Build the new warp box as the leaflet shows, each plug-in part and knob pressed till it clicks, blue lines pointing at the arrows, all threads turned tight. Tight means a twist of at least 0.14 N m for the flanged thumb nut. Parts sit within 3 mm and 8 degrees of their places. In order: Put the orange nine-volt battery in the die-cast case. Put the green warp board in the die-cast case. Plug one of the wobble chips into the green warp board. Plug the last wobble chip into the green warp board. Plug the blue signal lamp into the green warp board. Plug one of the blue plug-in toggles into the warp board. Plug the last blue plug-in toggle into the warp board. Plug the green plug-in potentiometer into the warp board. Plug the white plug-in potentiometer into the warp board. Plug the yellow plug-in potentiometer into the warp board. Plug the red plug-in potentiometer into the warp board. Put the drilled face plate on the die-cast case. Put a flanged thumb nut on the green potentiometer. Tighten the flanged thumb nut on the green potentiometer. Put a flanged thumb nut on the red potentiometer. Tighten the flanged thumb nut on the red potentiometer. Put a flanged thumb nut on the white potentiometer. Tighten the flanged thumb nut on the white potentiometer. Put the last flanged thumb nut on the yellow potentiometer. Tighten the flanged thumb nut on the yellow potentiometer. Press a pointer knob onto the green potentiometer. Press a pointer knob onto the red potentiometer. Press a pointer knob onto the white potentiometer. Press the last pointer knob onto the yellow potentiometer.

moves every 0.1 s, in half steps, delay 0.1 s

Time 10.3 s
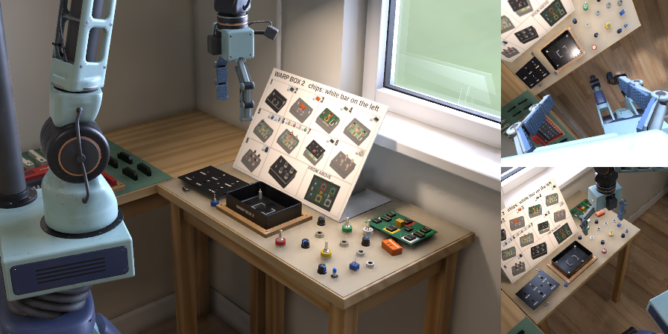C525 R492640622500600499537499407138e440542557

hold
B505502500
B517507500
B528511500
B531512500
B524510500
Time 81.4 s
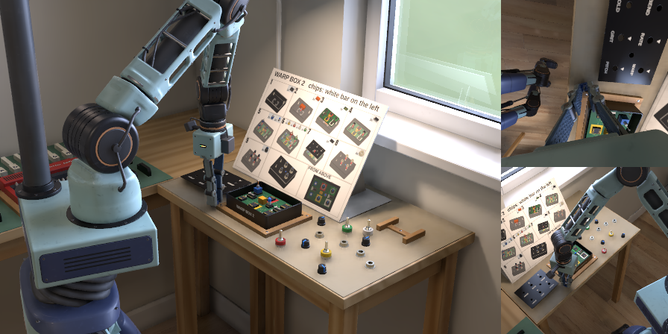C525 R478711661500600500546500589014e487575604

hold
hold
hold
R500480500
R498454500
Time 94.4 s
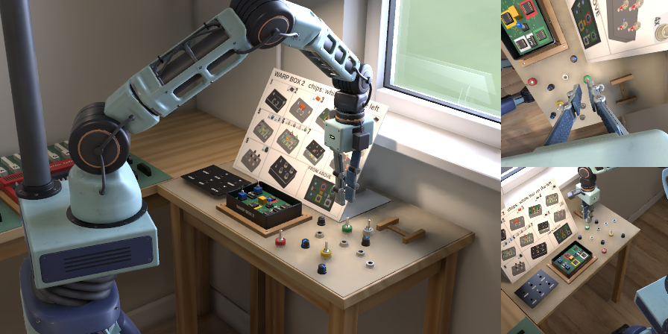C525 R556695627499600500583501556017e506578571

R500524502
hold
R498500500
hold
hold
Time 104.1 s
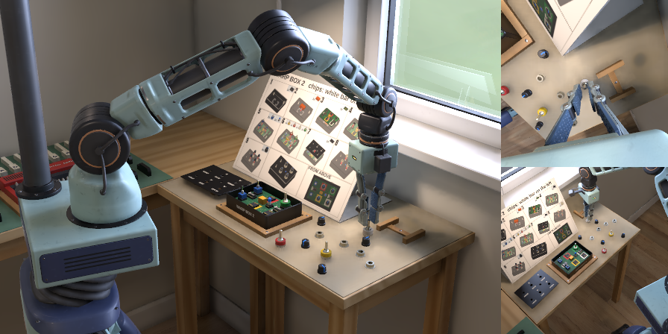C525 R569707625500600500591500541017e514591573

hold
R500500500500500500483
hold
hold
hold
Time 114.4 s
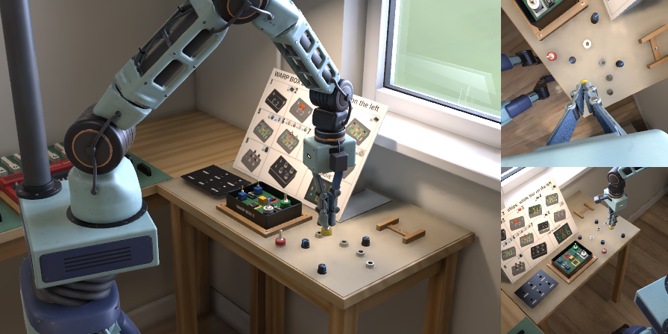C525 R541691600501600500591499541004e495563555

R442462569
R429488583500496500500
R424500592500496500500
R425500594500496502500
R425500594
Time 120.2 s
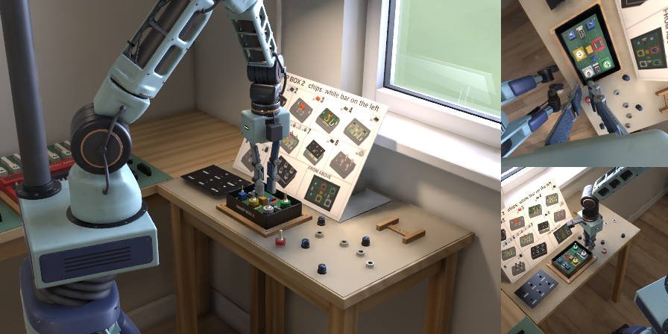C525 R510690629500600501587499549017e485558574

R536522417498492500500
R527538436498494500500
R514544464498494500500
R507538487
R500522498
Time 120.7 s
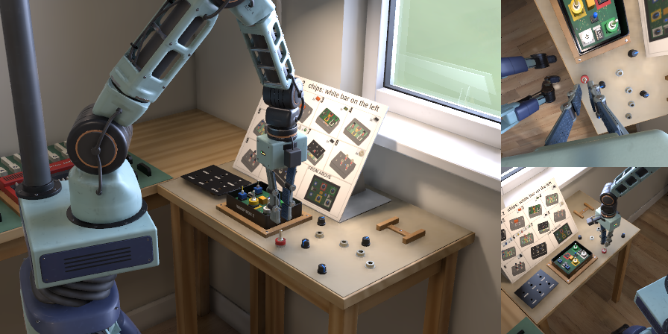C525 R517698612500600500584500555017e489559564

R500506500
hold
hold
hold
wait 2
R500516504
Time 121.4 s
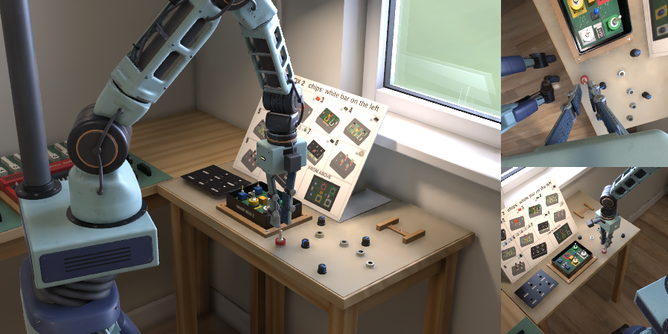C525 R518700612500600500584500555017e490560565

R499532506
R500538504
R500534500
R500520500
hold
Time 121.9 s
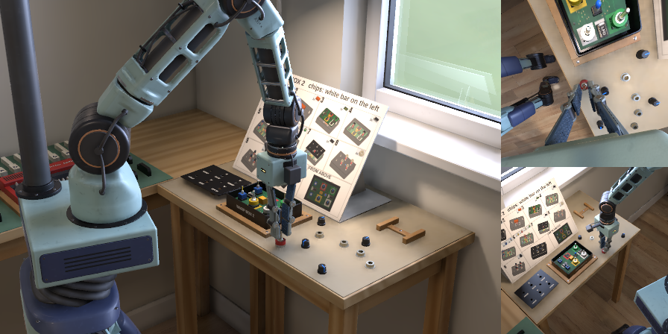C525 R517708612500600500584500555017e494564569

hold
R500498500500500500483
R500500500
hold
hold
hold
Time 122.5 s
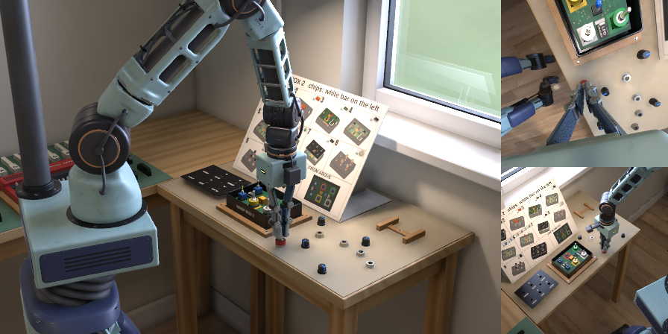C525 R517708612500600500584500555005e495565569

hold
hold
hold
hold
hold
R500478500
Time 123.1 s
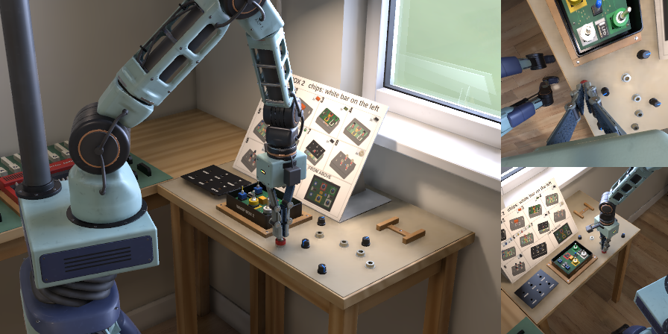C525 R517708612500600500584500555004e495565569

R500452500500502500500
R498422500500508500500
R499406508500516500500
R495416543500524500500
R490440582500532502500
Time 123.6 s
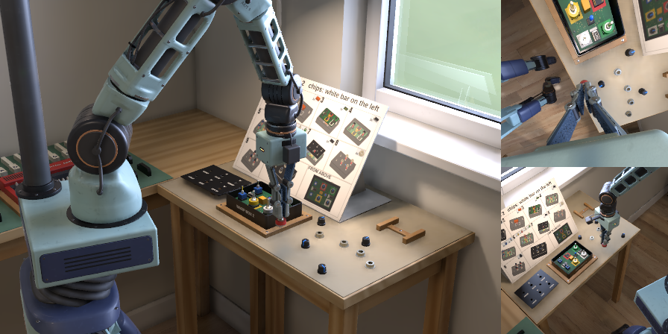C525 R517695613501600500586499551004e486556564

R487470612500536502500
R487492624500540502500
R485502627500536500500e521536576
R487508622502528500500e519540574
R489532594502520500500e518542568
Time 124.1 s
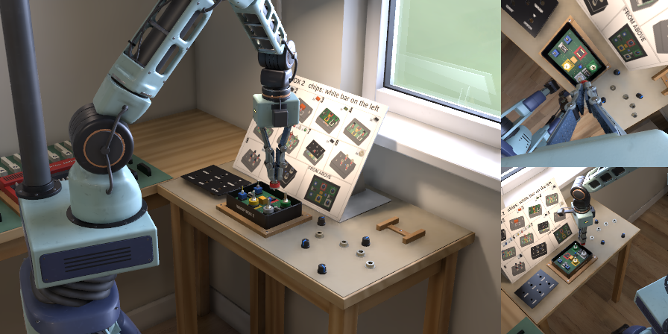C525 R514684642500600499598500518004e486560580

R493558559502514500500
R499564528
R501550506
R500528498
hold
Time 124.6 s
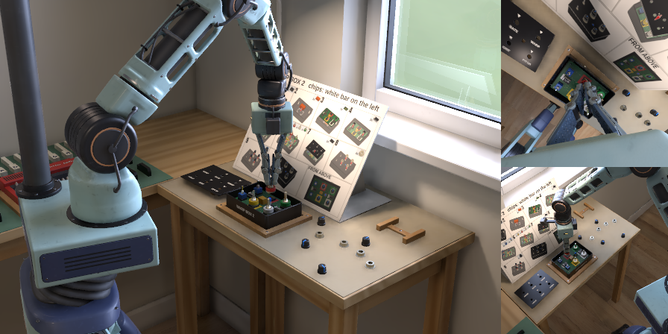C525 R513696657500600499600500507004e490570593

hold
hold
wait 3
R502504500
R502508500
R502510500
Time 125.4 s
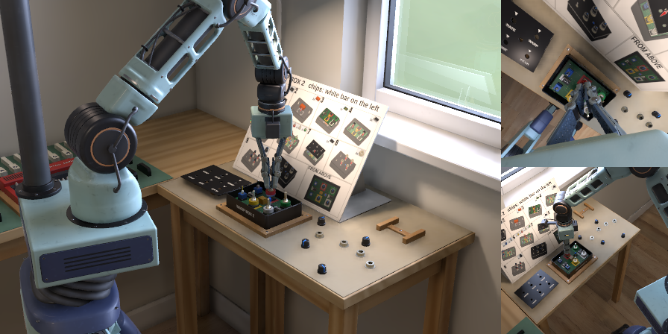C525 R513698656500600500600500507004e491571594

R500508500
R500506502
R500510502
hold
hold
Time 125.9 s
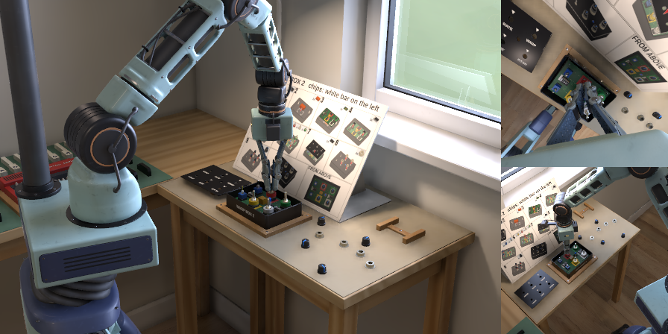C525 R513700656500600499600500507004e491572594

R500508500502490500500
R500506500502482500500
R500506500500488500500
R502506500500496500500
hold
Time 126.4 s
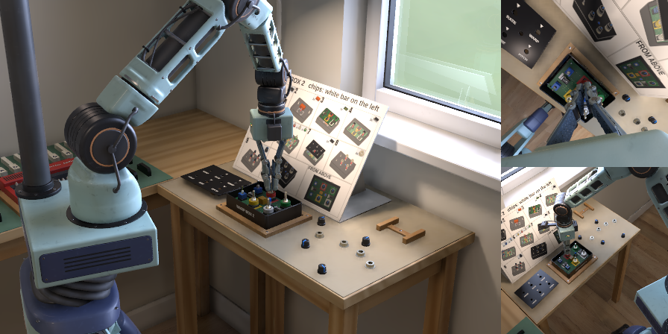C525 R513700656500600500599500515004e492572594

hold
R502506500500510500500
R502506500500520500500
R500506500500522500500
R500506500500522500500
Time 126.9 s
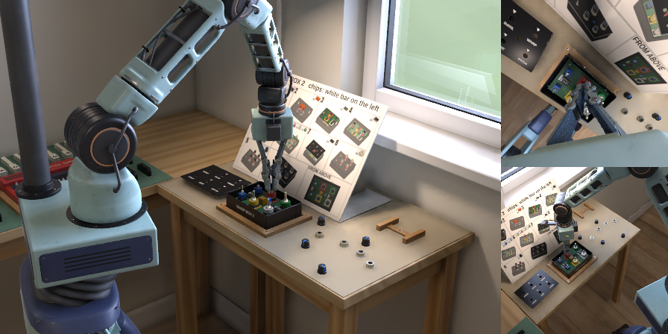C525 R513700656500600500600500506004e491572594

R500504500500514500500
hold
hold
hold
R502510498
R502518498
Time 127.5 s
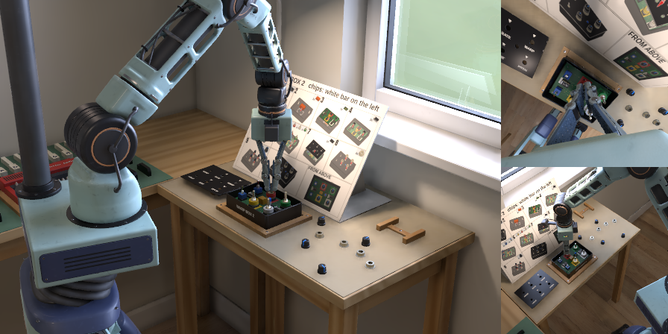C525 R513700657500600500600500498004e491571595

R502526498
R502528498
R502528498
hold
hold
R502520498
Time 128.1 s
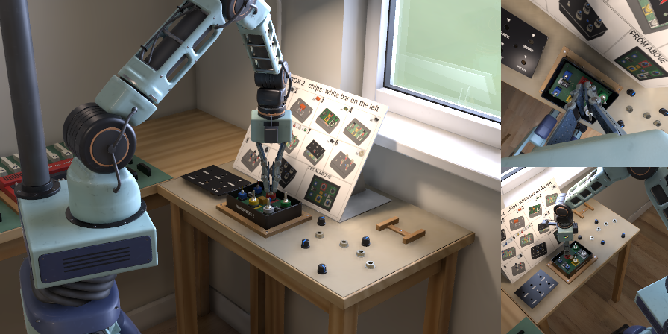C525 R513701657500600501600500499004e491572595

R502514500
R502510500
R502506500498500500510
R502504500498500500507
R500500500
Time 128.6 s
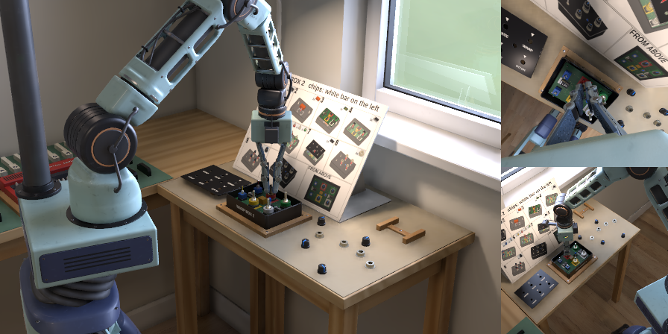C525 R513701656500600500600500498012e491572595

hold
hold
hold
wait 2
R500478502
R493456507500500500540
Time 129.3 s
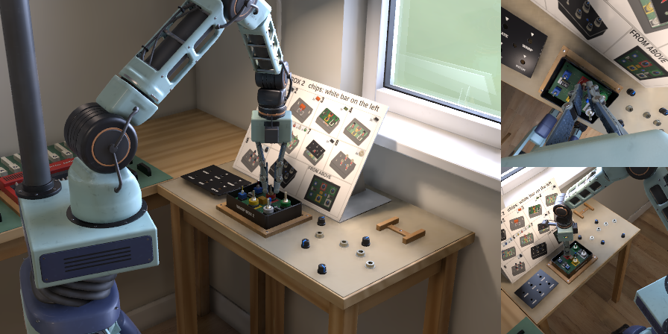C525 R513701656500600500600500498013e491572595

R470450532502494500540
R441456560500484500540
R421474582500470500540
R412494589500458500540
R409502594500442500540
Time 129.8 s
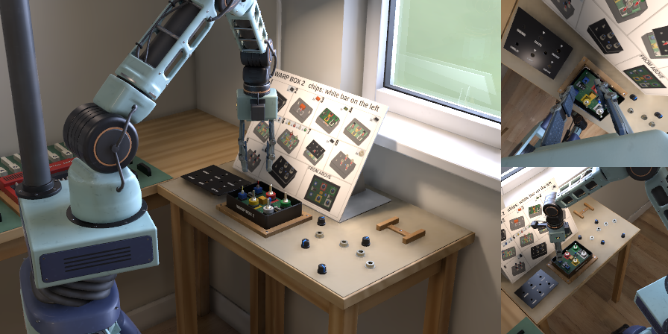C525 R502690668500600500599500511054e485569598

R412504591500434500540
R419516582500440500540e489548558
R434530568502450500531e490550554
R459542543502464500500e497544539
R484544518502480500500
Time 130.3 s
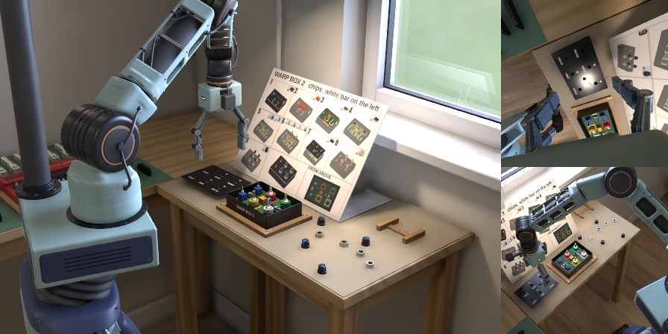C525 R479694691500600499580500561125e480580615

R496528502502492500500
R502510500
R502500500
hold
hold
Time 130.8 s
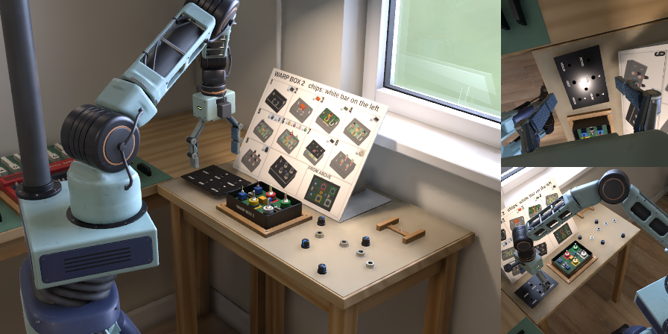C525 R477700694500600500573500568128e481585618

hold
hold
R500514500
R500530498
R500546498
R500552498
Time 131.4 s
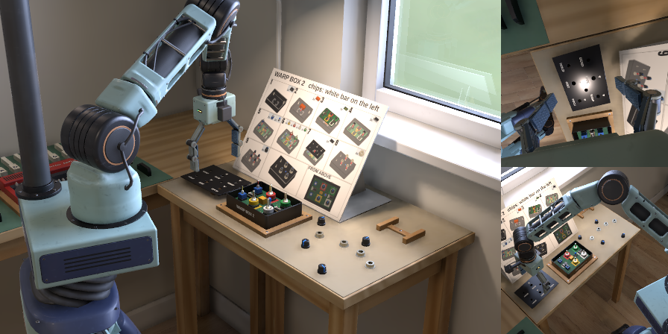C525 R477703693500600500574500568128e481586619

R498546500
R498536500
R500518500
hold
hold
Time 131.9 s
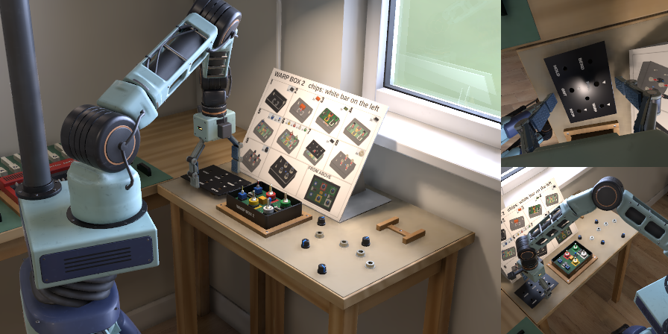C525 R477713693500600500574500568128e482592622

R500500500500500500478
hold
hold
hold
hold
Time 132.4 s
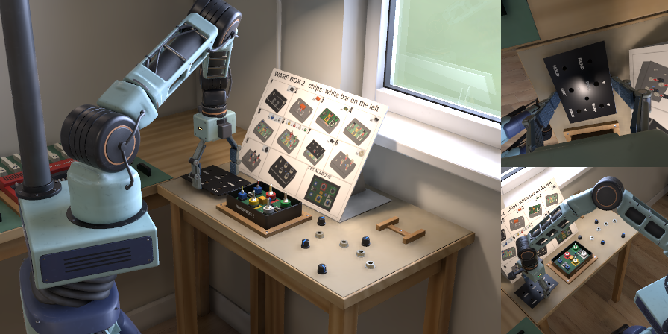C525 R477714693500600500574500568115e482592622

hold
hold
hold
R500478500
R500452500
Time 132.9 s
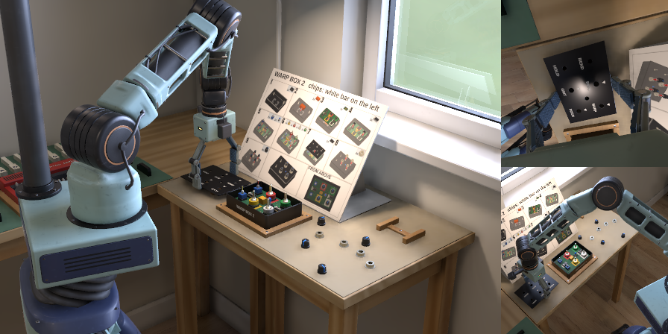C525 R477713693500600500574500568114e481592622

R500422500
R505402493500502500500
R526412465
R548436434498504500500
R568468411498504502500
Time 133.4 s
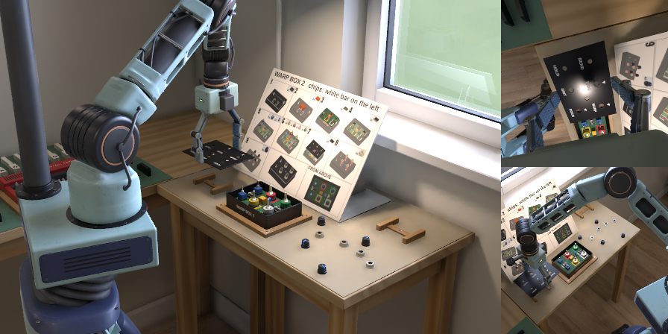C525 R479694690501600500574499567114e481579614

R577490402500504502500e537464423
R578502398500504500500e535470423
R576502398
R571508405498502500500
R564518414
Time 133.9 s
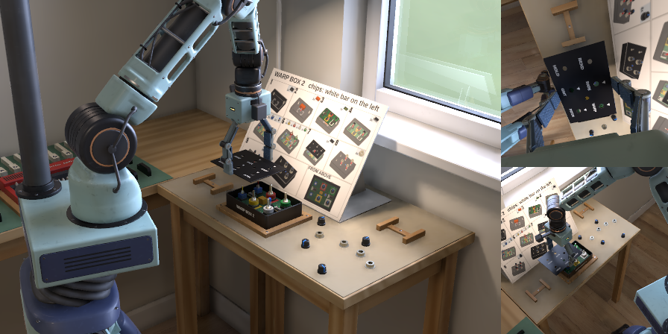C525 R501690661500600501576499565114e489568593

R540532445
R517538478
R503528496
hold
R500498500
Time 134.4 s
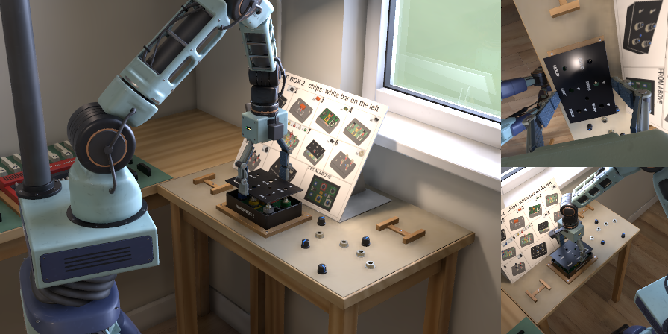C525 R509698651500600500577500564114e493569586

hold
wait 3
R500502500
R498506502
R498508502
R500510500
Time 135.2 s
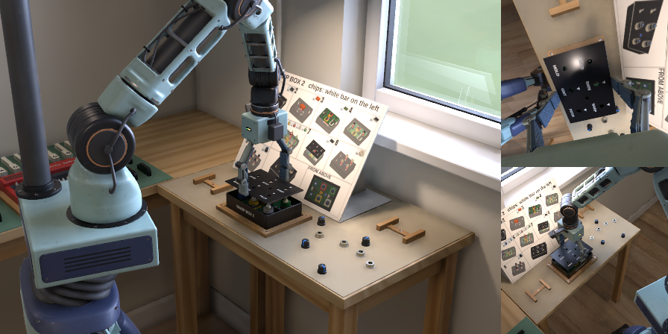C525 R509698651500600500577500564114e493570587

R500510500
R500510500
R500510500
R500510498
R500510498
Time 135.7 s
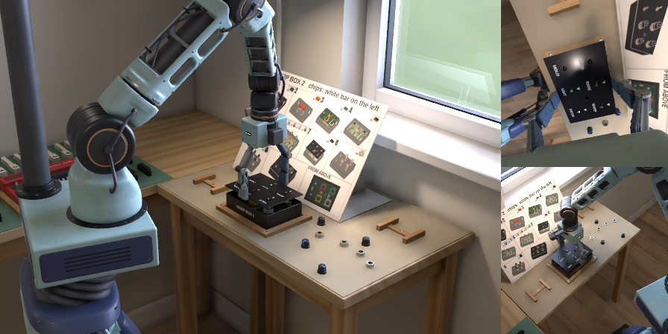C525 R508701651500600500577500564114e494571588

R500510500
R500510502
R500510500
R500510500
R500512500
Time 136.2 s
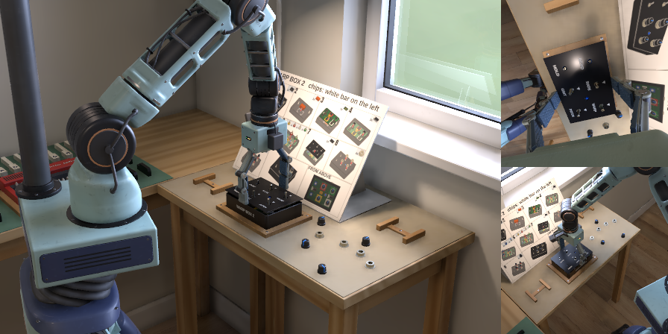C525 R509704651500600500577500564114e495573589

R500510500
R500500500
hold
hold
hold
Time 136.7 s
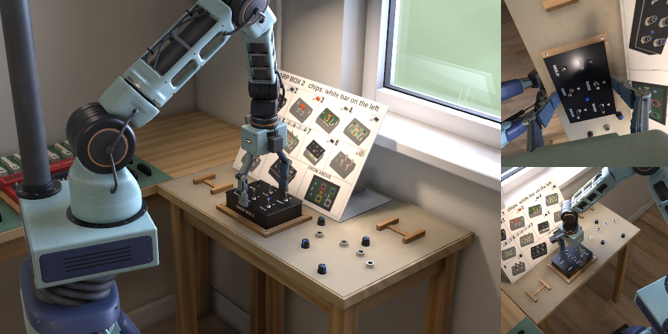C525 R509705651500600500577500564114e495573590

hold
hold
R500500500500500500510
R500500500500500500508
hold
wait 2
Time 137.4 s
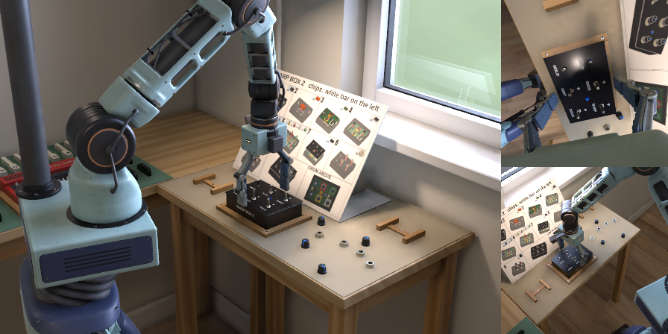C525 R509705651500600500577500564122e495573590

hold
R500480500
R502456498500500500460
R514434486500500500460
R533426472500500500460
R560450448500498500460
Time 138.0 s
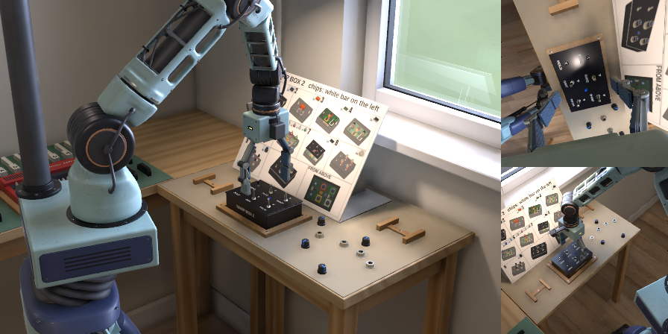C525 R511695649500600500577500564106e493569586

R582480432500496500460
R595498422498492500460
R595504420498490500460
R582520430500490500473
R566534444500492500500
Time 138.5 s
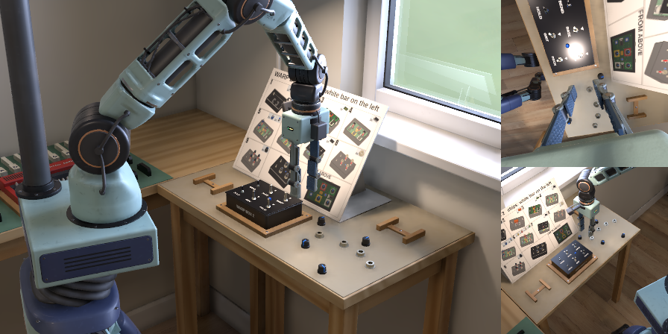C525 R531690632500600500573500568041e497567570

R539544469
R515544488500498498500
R502526500500498498500
R500508500
R500500500
